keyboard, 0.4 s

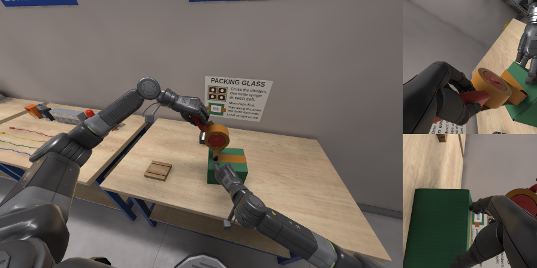R 119 523 347, 36 61 71, -78 -22 58, 96, tips 15 -12 123, 23 104 125, 7 106 125, -10 40 66, -22 39 60. L -6 318 447, 37 88 29, -92 30 25, 16, tips 17 -30 124, 20 -62 126, 4 -59 124, -13 -52 118, -19 -25 88. Base. Head 13 40. Camera 656, 0 64 77, 100 0 0

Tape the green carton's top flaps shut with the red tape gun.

R> x10 index 0 -6 1 L> a38 f7 w4 l5 x15
